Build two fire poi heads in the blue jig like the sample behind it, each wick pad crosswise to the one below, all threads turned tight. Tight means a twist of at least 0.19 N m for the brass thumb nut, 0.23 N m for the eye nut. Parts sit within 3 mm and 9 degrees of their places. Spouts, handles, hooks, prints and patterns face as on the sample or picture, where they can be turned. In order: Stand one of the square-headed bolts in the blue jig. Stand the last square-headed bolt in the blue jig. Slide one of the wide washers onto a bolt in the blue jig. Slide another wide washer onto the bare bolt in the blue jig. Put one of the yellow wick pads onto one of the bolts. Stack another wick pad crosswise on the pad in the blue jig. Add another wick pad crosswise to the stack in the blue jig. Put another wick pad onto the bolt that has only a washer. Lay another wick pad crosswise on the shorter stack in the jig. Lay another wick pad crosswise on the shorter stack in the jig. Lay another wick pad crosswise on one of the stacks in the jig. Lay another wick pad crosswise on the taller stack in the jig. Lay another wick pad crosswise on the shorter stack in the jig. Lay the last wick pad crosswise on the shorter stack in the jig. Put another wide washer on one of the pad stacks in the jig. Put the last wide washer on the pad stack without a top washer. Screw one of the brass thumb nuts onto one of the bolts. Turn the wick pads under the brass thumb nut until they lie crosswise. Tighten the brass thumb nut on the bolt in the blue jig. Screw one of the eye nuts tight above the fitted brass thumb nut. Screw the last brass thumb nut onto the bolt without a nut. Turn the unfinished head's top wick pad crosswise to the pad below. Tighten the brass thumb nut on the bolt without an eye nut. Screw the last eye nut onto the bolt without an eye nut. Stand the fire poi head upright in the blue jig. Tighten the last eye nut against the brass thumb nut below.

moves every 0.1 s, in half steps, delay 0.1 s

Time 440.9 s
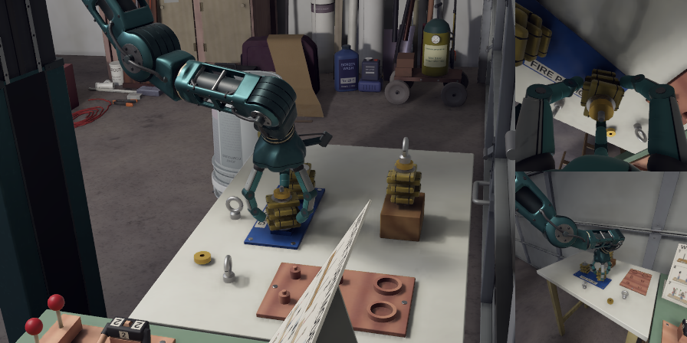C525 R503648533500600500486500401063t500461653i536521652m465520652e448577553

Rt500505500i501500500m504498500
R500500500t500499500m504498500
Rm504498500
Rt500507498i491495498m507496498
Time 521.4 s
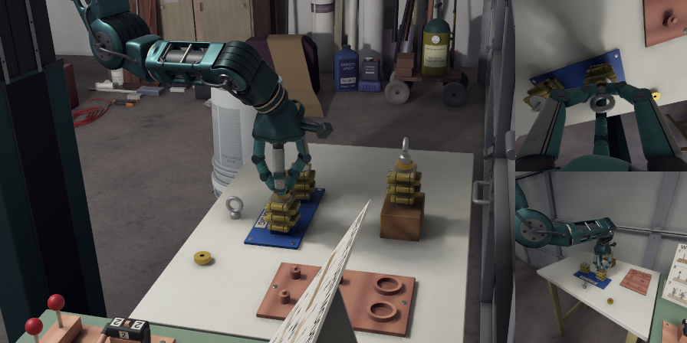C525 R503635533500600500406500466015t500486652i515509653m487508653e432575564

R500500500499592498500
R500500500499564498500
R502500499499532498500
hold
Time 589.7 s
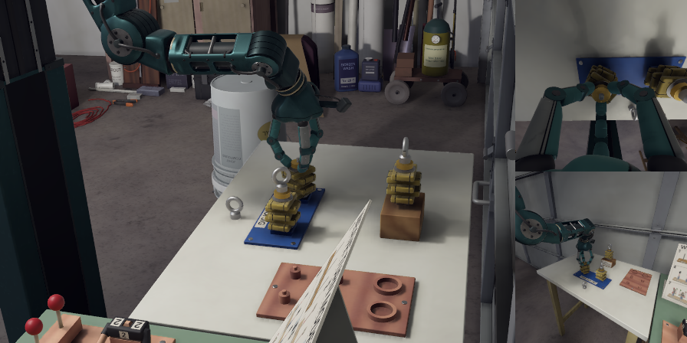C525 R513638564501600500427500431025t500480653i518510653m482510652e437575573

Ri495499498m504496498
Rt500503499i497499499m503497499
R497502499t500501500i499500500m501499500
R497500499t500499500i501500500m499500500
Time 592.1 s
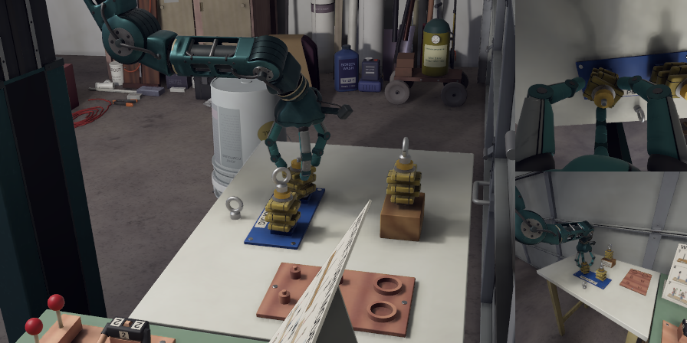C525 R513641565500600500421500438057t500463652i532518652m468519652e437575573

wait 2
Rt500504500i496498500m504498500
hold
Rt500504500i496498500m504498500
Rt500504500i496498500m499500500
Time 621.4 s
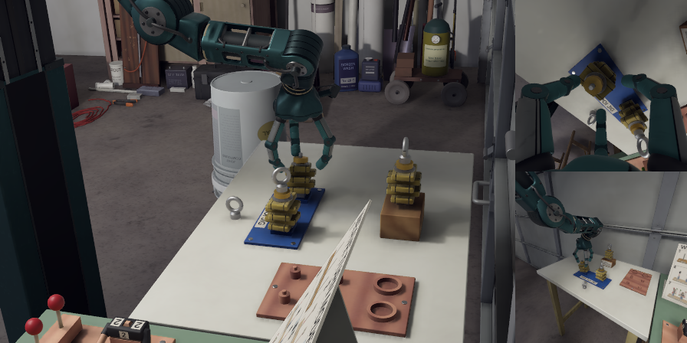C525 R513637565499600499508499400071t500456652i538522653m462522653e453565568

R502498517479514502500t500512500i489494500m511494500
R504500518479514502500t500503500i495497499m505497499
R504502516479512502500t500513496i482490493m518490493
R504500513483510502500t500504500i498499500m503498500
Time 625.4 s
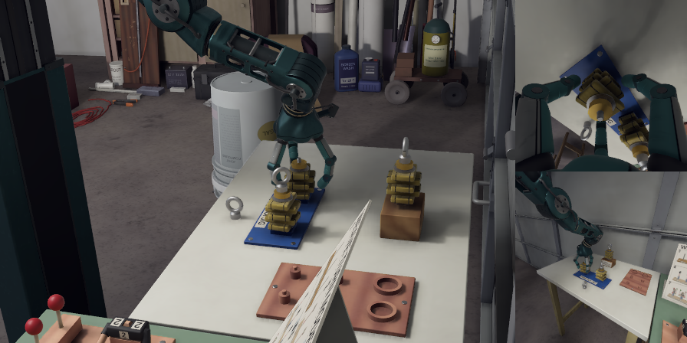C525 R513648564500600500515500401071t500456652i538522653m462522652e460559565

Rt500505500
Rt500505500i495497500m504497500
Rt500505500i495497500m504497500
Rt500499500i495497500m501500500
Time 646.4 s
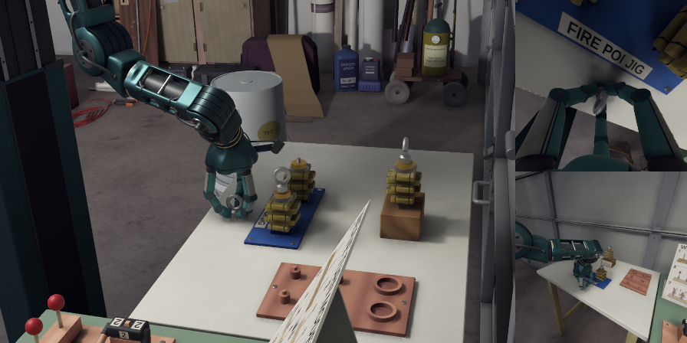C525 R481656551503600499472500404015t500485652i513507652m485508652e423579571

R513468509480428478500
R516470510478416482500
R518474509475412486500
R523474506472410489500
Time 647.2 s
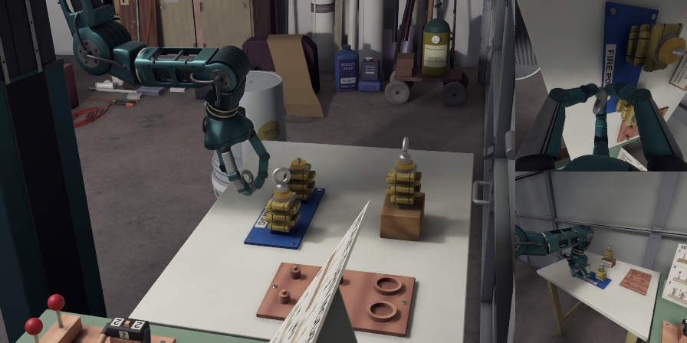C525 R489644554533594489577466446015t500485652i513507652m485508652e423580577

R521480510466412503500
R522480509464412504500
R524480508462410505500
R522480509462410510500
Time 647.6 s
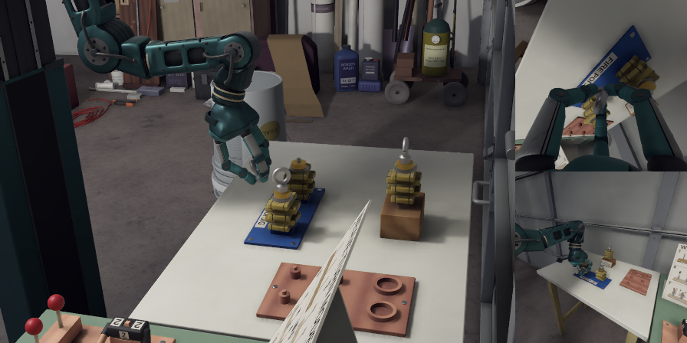C525 R494640556539592489592463513015t500485652i513507652m485508652e423580580

R522480509462412510500
R522482509465412511500
R522484509466412512500
R522482509466412512500
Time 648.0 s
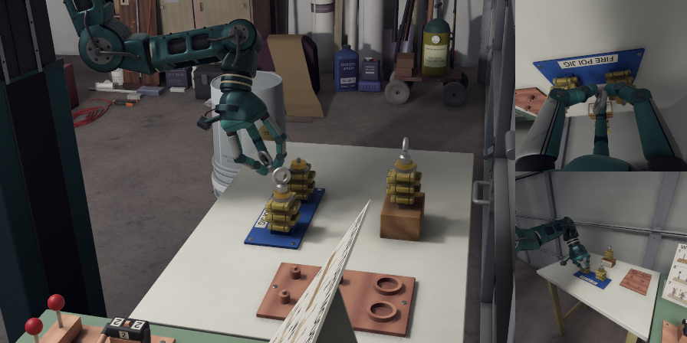C525 R498636558539591490570478568015t500485652i513507652m485508652e422580582

R522482509467410514500
R521484507468410516500
R521486507470410517500
R522486509474410520500
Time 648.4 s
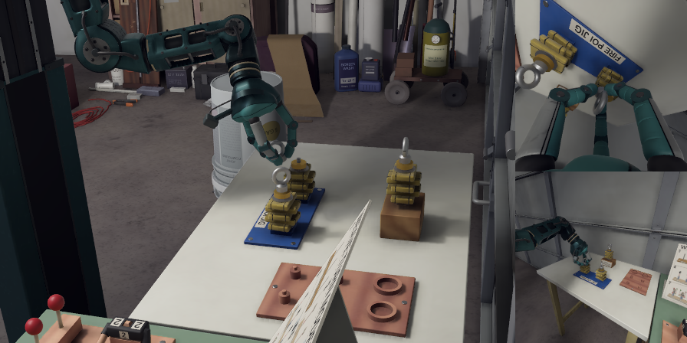C525 R503632560535593492514503599015t500485652i513507652m485508652e419581583

R522486509477408520500
R524488508479408521500
R523492506483408524500
R523494506487412527500
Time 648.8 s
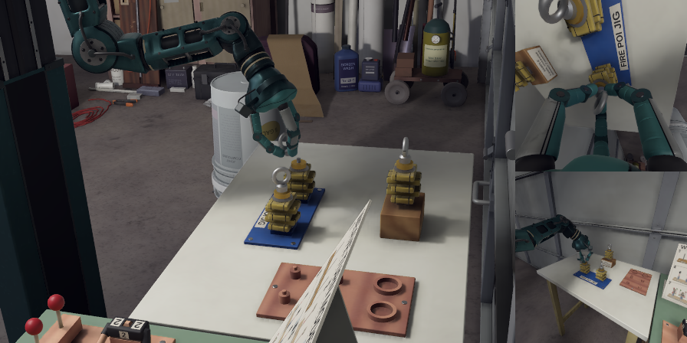C525 R508630562522597496441517579015t500485652i513507652m485508652e420581582

R522498505492420529500
R517504503498438528500
R512508501502458521500
R503508501502478513500
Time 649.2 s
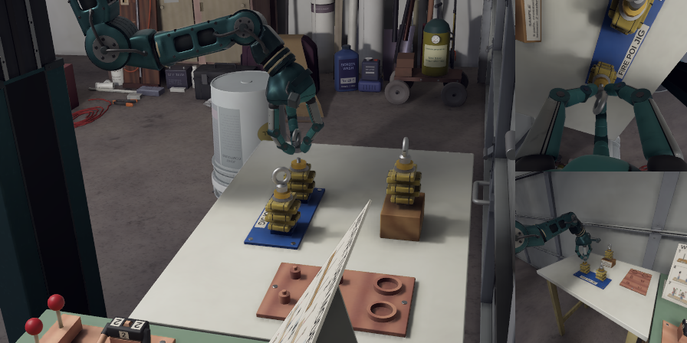C525 R512630563506600499409506542015t500485652i513507652m485508652e427579580

hold
hold
hold
hold
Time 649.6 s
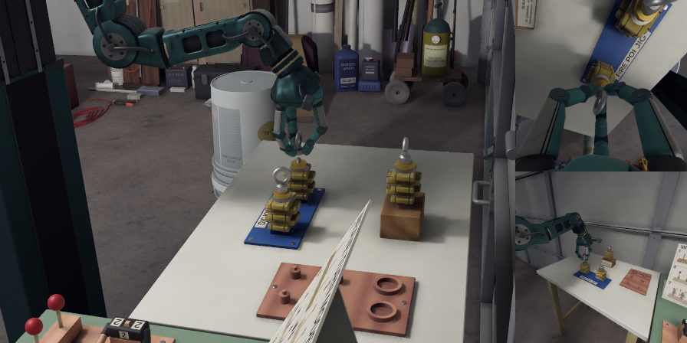C525 R512631563500600500405500532015t500485652i513507652m485508652e430578579

hold
hold
R500502500
hold
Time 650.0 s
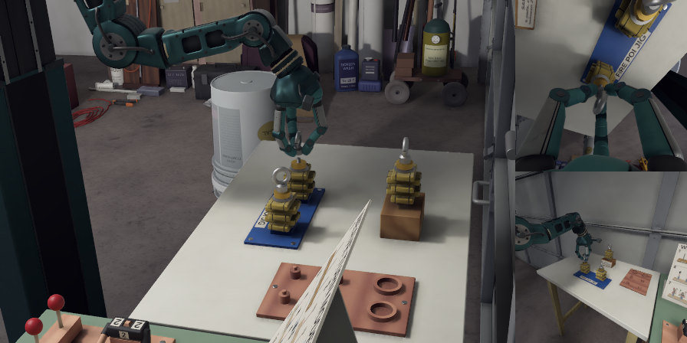C525 R512631563500600500405500533015t500485652i513507652m485508652e430578580

Ri491495495m509493495
hold
Rm509493496
R500502500499500498500m509493496
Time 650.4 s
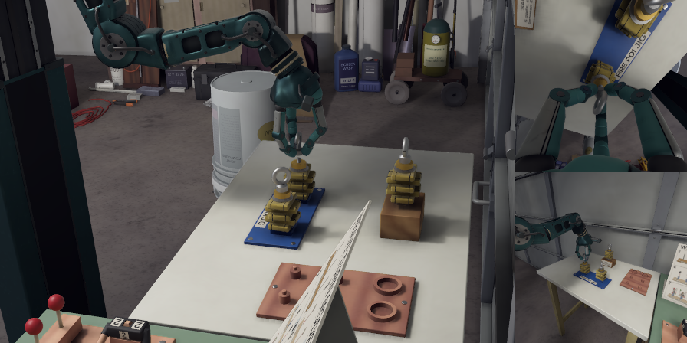C525 R512631563500600500405501533014t500485652i513507652m485508652e430578580

R500504500497500495500m509493495
R501506502496500491500i491496496m510493495
R501506502497500490500i491496496m510493495
R501506502498500492500t500509496i491496496m509493495
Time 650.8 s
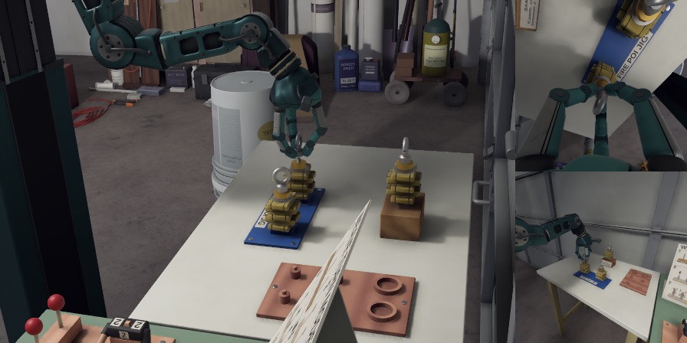C525 R512632563504600498406504533014t500485652i513507652m485508652e428579580

R500506500m509493495
R500508500m509493495
R500510500i490495495m509493495
R500506500i490495495m509493495
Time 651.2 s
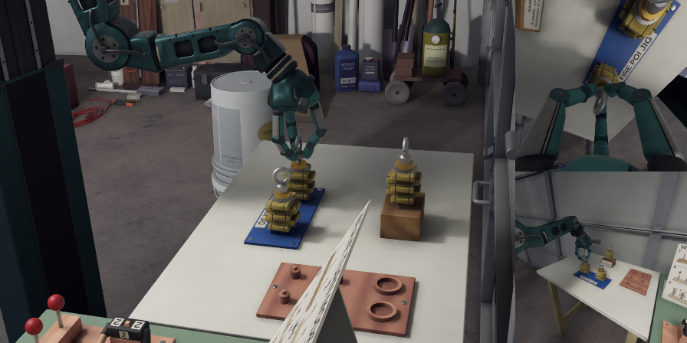C525 R513633564507600497406508533014t500486652i513507652m485509652e426579580

Ri491496495m510493494
Ri491496495m510493494
Ri491496495m510493494
Ri491496496m510493495
R500496500i491496496m510493495
R500490500i491496496m510493495
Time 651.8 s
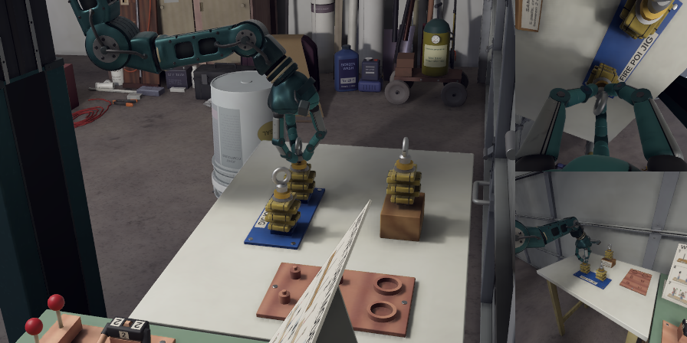C525 R513634564507600497406508533014t500486652i513507652m485509652e426579580

R500488500t499508496i490496495m510492494
Ri490496495m510492494
Ri490496495m510492494
Ri490496495m510492494
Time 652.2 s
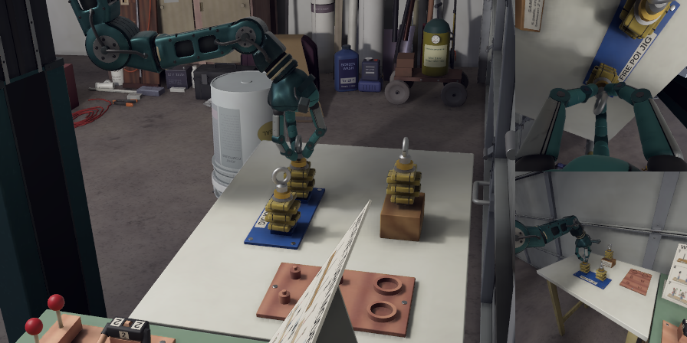C525 R513633564507600497406508533014t500486652i513507652m485509652e426579580

Ri490496495m510492494
R500502500i490496495m510492494
R500508500i490496495m510492494
R500508500i490496495m510492494
Ri490496495m510492494
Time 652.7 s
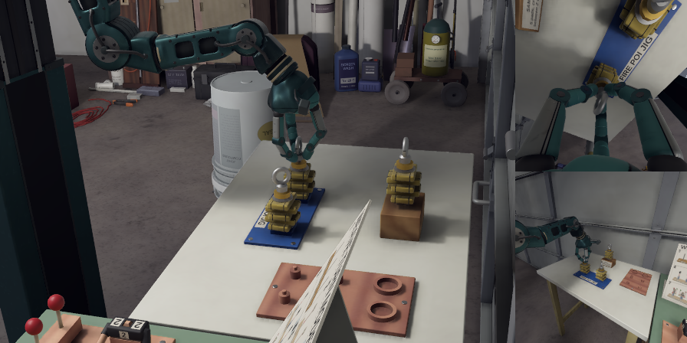C525 R513634564507600497406508533014t500486652i513507652m485509652e426579580

Ri491497496m510493495
Ri491497496m510493495
Ri490497496m510493495
R500500500502516504500t499509495i488496494m512491493
R501500497506542513500t499510495i488495494m513491493
R501500497509572513500i488495494m513491493
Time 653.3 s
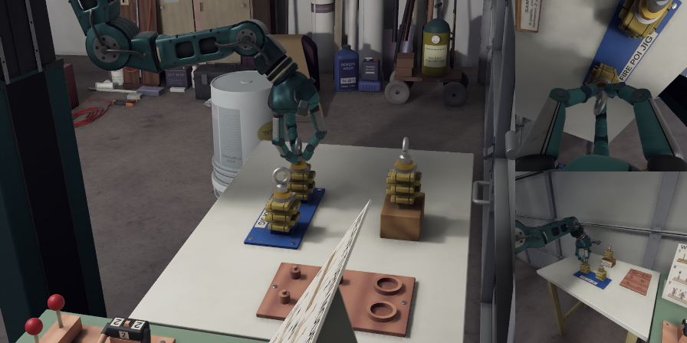C525 R513634564506600498407507536014t500486652i513507652m485509652e427579580

R500500500506596508500t499509495i488496494m513491492
R498500501501610502500t499509495i488496494m513491492
R498500501498616501500i488496494m513491492
R499500503498616501500t499509496i488496494m513491493
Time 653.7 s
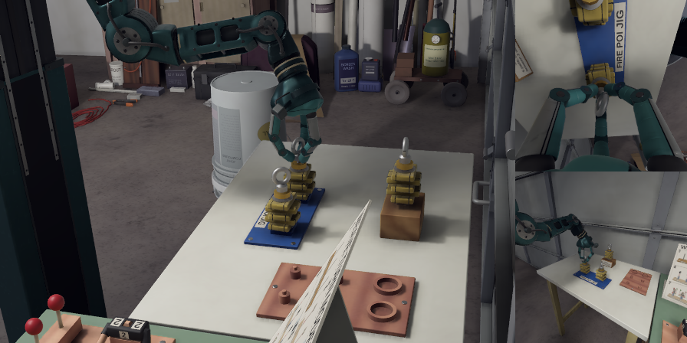C525 R512634563500600501457499590014t500486651i512507652m485508652e440574582

R499500503500616500500t499509496i488496494m513491493
R499500503500616500500t499509496i488496494m513491493
R499500503501616502500t499509496i488496495m513491493
R501498502501616502500t499509496i488496495m513491493
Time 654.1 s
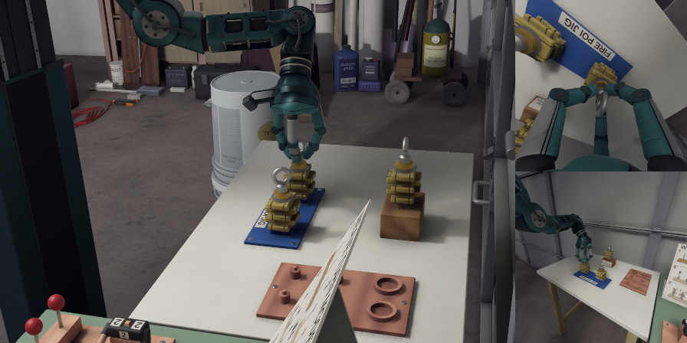C525 R512634564501600501529499596014t500486651i512507652m485509652e451568582

R501498502499616503500t499509496i488496495m513491493
R501500502499616503500t499509496i488496494m514491492
R501500502501614502500t499509496i488496494m514491492
R502500499500616500500t499509496i488496494m514491492
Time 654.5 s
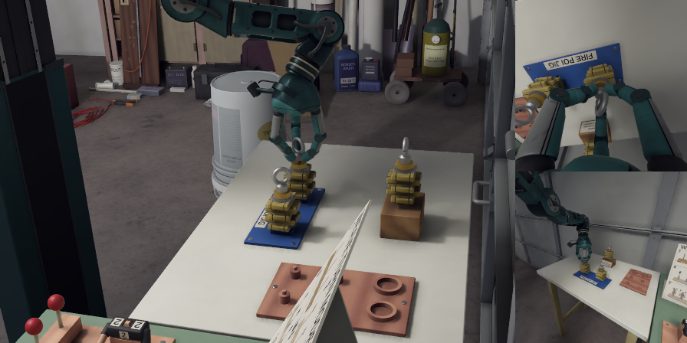C525 R512634565500600500591500542014t500486651i512507652m485509652e466556578

R502500499500616500500t499509496i488497494m513491493
R503500501500616500500t499509496i488497494m513491492
R503500501500616500500t499509496i488497494m514491492
R502500499500616500500t499509496i488497494m514491492
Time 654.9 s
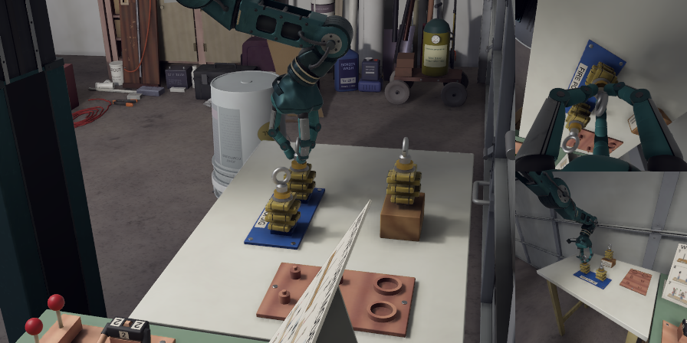C525 R513634565500600500592500460014t500486652i512507652m485509652e470551570

R502500499500616500500i488497494m513491492
R502500499500614500500t499509495i488497494m513491492
R501500497500614500500t499509496i488497495m513491493
R499500498499616498500t499509496i488497495m513491493
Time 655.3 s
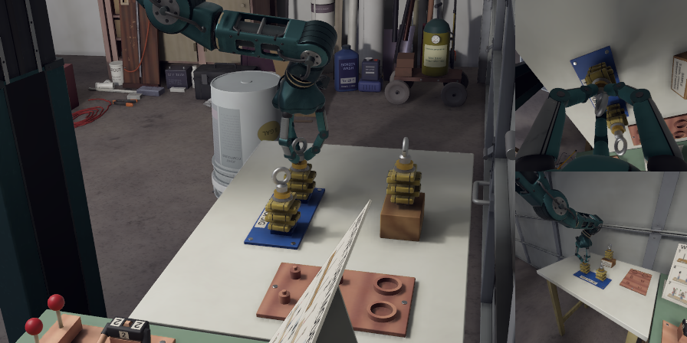C525 R513634565499600500531500405014t500486652i512507652m485509652e458561567

R499500498499616498500t499509496i488497494m513491493
R499500498500616500500t499509496i488497494m514491492
R499500498500616500500t499509496i488497494m514491492
R499500498500616500500t499509496i488497494m514491492
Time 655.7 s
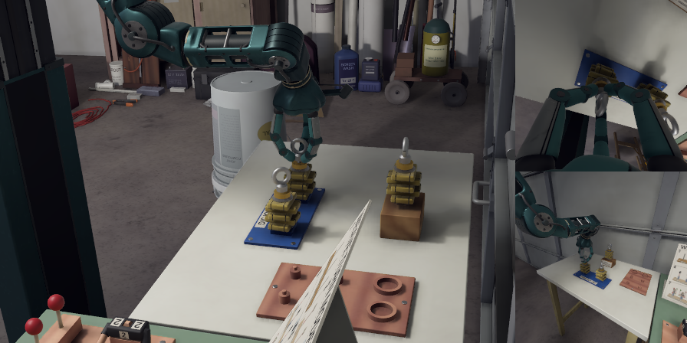C525 R513634564499600500450499414014t500486652i512507652m485509652e443572570

R497500499499614498500t499509496i488497494m514491492
R499500498499604498500t499509496i488497494m514491492
R499500498499588498500t499509496i488497494m514491492
R500498500499560498500t499509495i488497494m514491492
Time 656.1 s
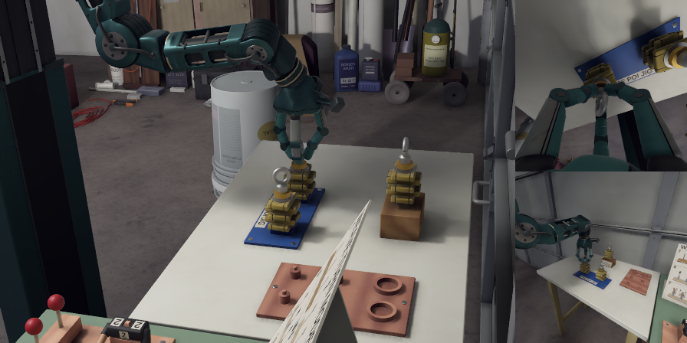C525 R513634563500600500401500485014t500486652i512507652m485509652e431577577

R500498500500528500500t499509495i488497494m513491492
R500500500t499509496i488497494m514491492
Rt499508496i488497494m514491492
Rt499508496i488498494m513491492
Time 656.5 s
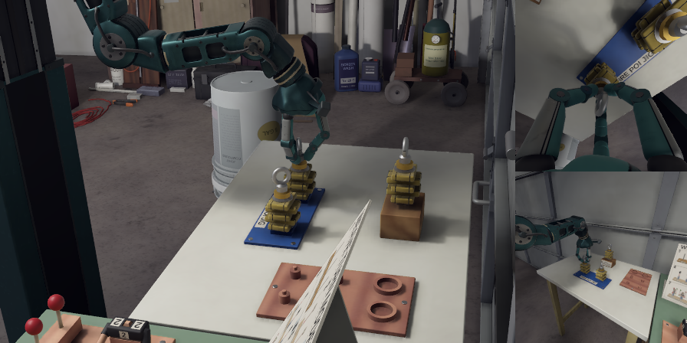C525 R513634563500600500400500504014t500486652i512507652m485508652e431578578

Rt499508496i488498494m513491492
Rt499508496i488498495m514491492
R498498501t499508496i488498495m513491493
Rt499508496i488498495m513491493
Rt499508496i488498494m514491492
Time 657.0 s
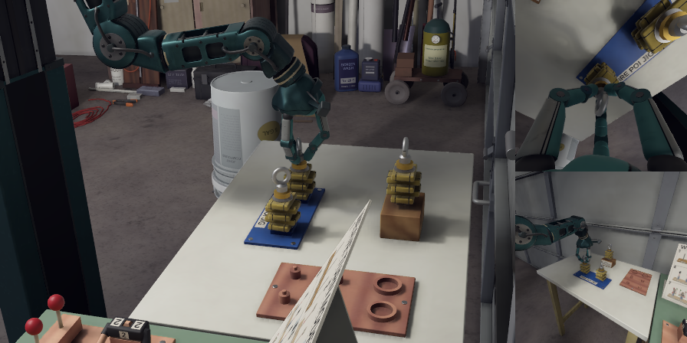C525 R513634563500600500400500504014t500486652i512507652m485508652e431578578

Rt499508496i488498494m514490491
Rt499508496i488498494m514491491
Rt499506497i491498496m511493494
R497498504t500502499i497499499m504498498
R496498504500496500500t500499500i501500500m499500500
R497498504500490500500t500499500i501501500m499501500
R498498501500478500500t500498500i502501500m499501500
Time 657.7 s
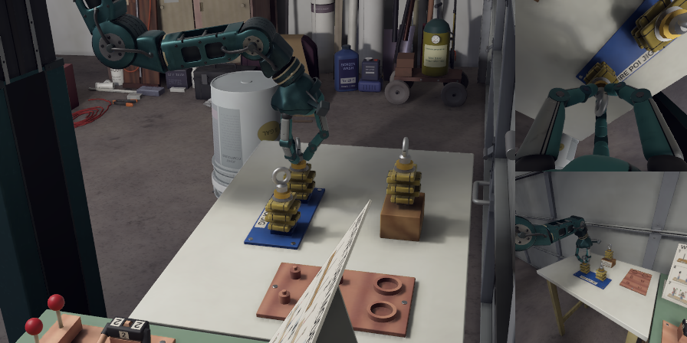C525 R512634564500600500400500502017t500484652i514508652m484509652e430578578

R500500500500446500500t500498500i502501500m498501500
R500502500500412500500t500495500i505503500m496502500
R500502500500392500500t500494500m497502500
R502500499502386499500
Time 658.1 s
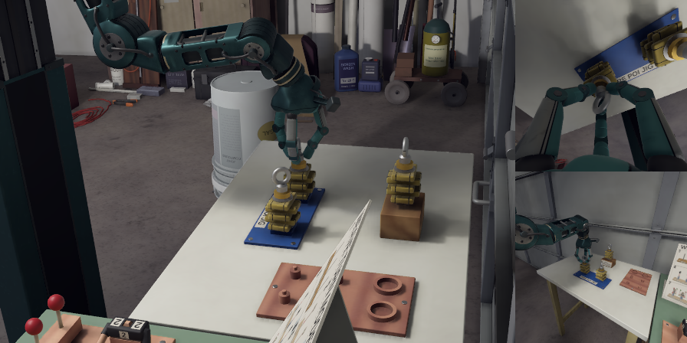C525 R512634564499600500406499466022t500481652i516509652m482510652e432577576

R504498498502386499500i502501500
R502498499500386500500
R502500499500386500500
R502500499500386500500
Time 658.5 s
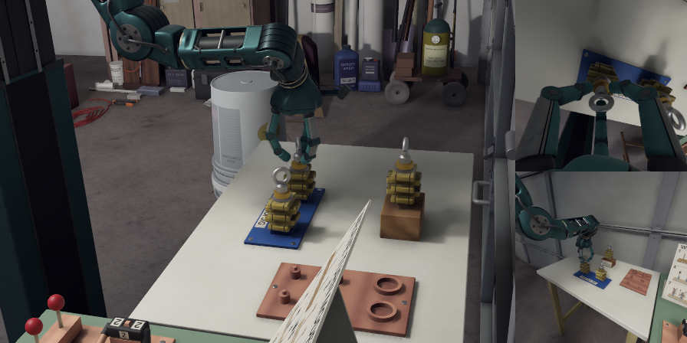C525 R512634564500600499471500404029t500477652i520511652m480512652e447569569

R500500500501386502500
R500500500501386502500
R501500502500386500500
R501500502500386500500
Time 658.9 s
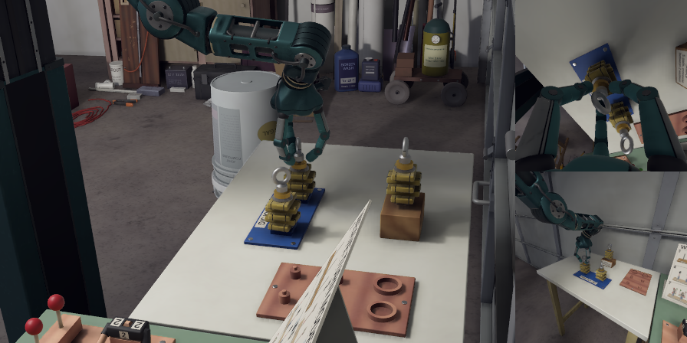C525 R512635564500600500543500410029t500477652i520511652m480512652e459561567

R501498502500386500500
R501498502501386502500
R499500503501386502500
R500500500500386500500
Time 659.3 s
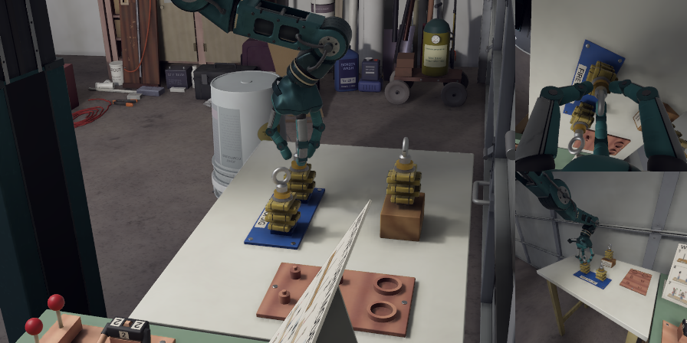C525 R513635564500600500596500471030t500477652i520511652m480512652e470550571

R498500501500386500500
R498500501500386500500
R498500501499386498500
R498502501499386498500
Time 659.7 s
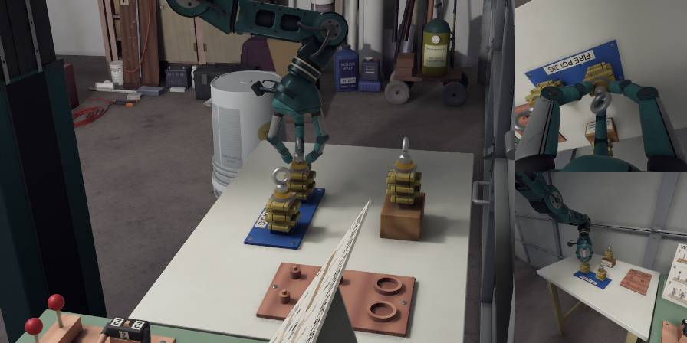C525 R513634564500600501586499551030t500477652i520511652m480512652e465557578

R498502501498386501500
R497500499498386501500
R497500499500386500500
R497502499500388500500
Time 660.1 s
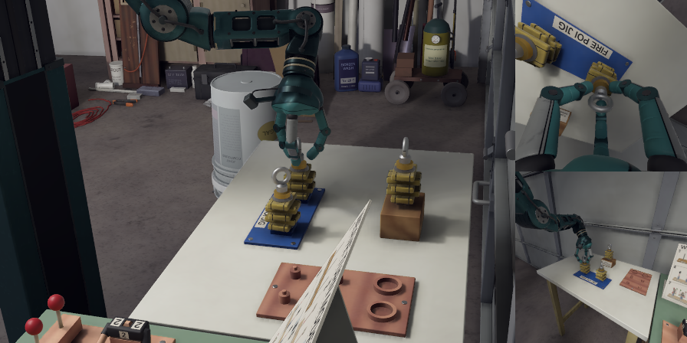C525 R513635564500600501520499598030t500477652i520511652m480512652e451568583

R498500501499404498500
R499500498499424498500
R499500498499454498500
hold
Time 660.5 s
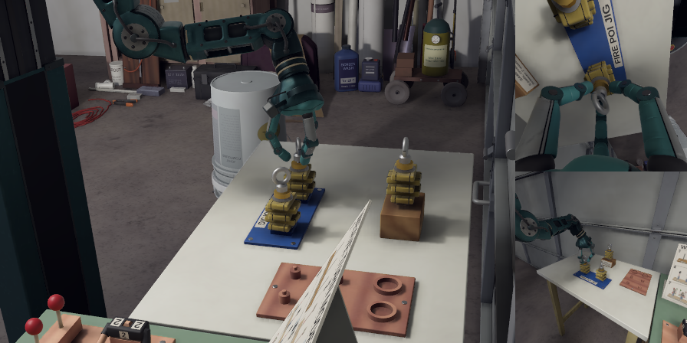C525 R512634564500600500451500587030t500477652i520511652m480512652e438575582

hold
hold
Rt500504500i496498500m504498500
hold
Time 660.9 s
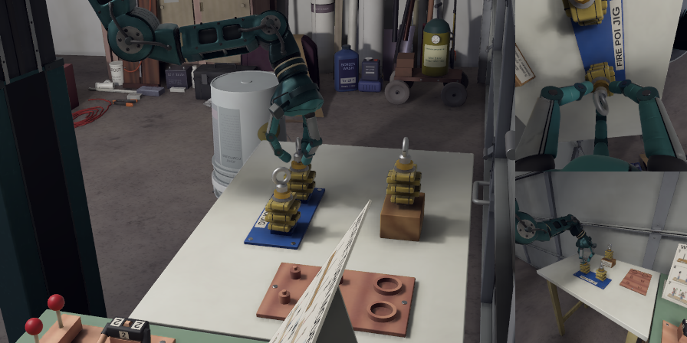C525 R513635564500600500445500583029t500477652i520511652m480512652e437576582

Rt500504500m504498500
Rt500504500i496498500m504498500
Rt500504500i496498500m504498500
Rt500504500i496498500m504498500
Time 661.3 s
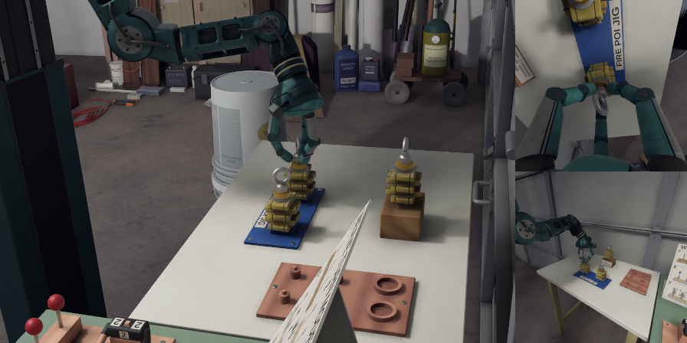C525 R512635564500600500445500583018t500483652i515508652m485509652e437576582

Rt500499500i499500500m501500500
Rt500503498i495497497m505497497
Rt500507496i490494494m510494494
Rt500511495i487492492m514492492
R500500500501512502500m513493493
R501500502501540502500
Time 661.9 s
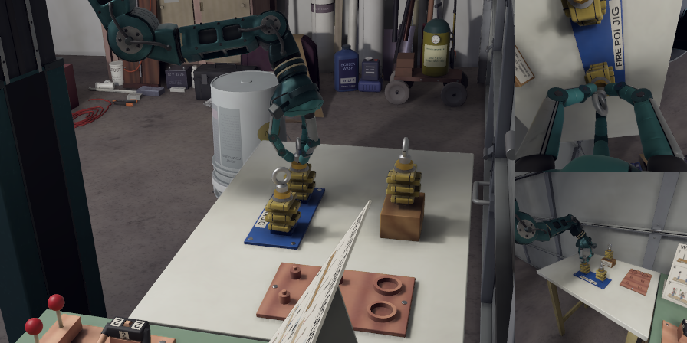C525 R512635564500600500446500584014t500484651i513507651m487508652e437576582

R501500502501572502500t500509496i488493494
R503500501500598500500
R503500501500614500500i489493494
R503500501500620500500
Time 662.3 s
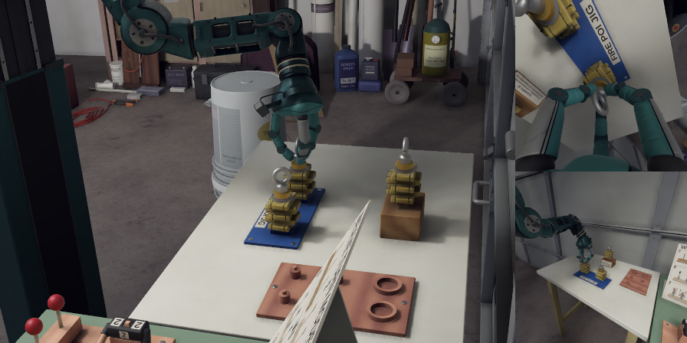C525 R512635564500600501489499599014t500484652i513507652m487508652e445572583

R500500500501620502500
R500500500499620503500
R502500499499620503500
R502500499501620502500
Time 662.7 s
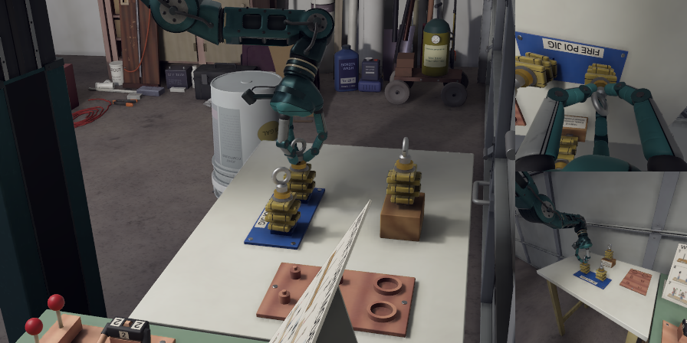C525 R513635565500600501569499572014t500484652i513507652m487508652e461561580

R499500498501620502500
R499500498500620500500
R499500498500620500500
R497500499501620502500
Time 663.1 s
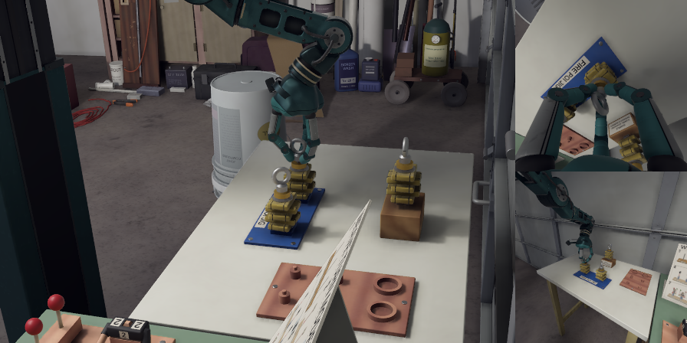C525 R513635564500600500600500494014t500484652i513507652m487507652e472549573

R497500499501620502500
R497500499500620500500
R498500501500620500500i489493494m511492494
R498500501500620500500i489492494m511492494
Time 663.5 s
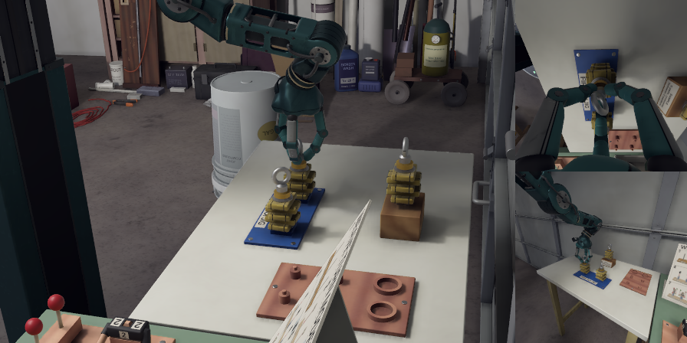C525 R513635564500600500550500413014t500484652i513507652m487507652e459560567

R498500501500620500500i489492494m511492494
R498500501500620500500i490492494m511492494
R498500501500620500500t500510495i490492493m511492493
R498500501500620500500i490492493m511492493
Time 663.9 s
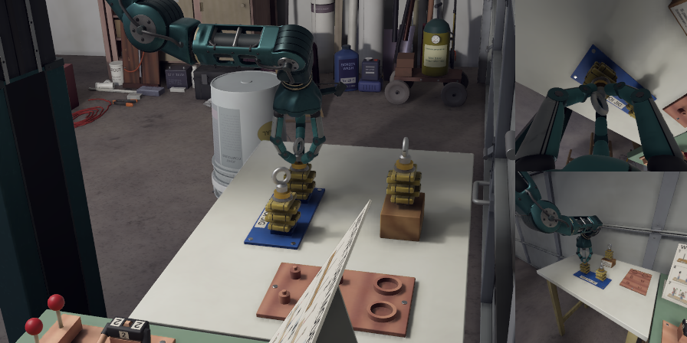C525 R513635564499600500476500403014t500484652i513507652m487507652e447569569

R499500503500618500500i490492494m510492493
R499500503500616500500i490492494m510492494
R500500500499608498500i490492494m510492494
R500500500497592499500i490492494m510492494
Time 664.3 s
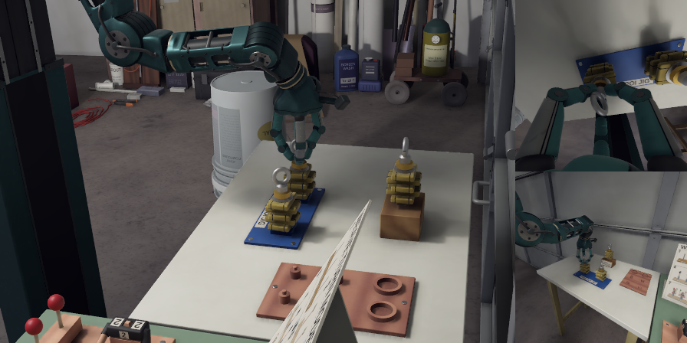C525 R512635564499600501410500456014t500484652i513507651m487507652e434576575

R501500502498568501500i490492494m510492494
R501500502500536500500i490492494m510492494
Ri490492494m510492494
R500500500i490492494m510492494
